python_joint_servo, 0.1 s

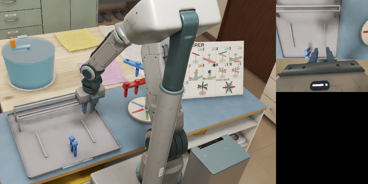R joints 1 19 18 128 -18 27 27, 458 94 997, 14 0 -99, 5 -100 1, 27. Torso joints 588. Base. Camera -497 534 1901, 65 -46 -60, -51 -85 10
arm.servo_j([0.026, 0.328, 0.312, 2.241, -0.306, 0.468, 0.479])
arm.gripper.move(0.027)
torso.move(0.588)
base.move(0.000, 0.000, 0.000)

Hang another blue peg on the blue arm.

arm.servo_j([-0.066, 0.416, 0.363, 2.201, -0.315, 0.532, 0.460])
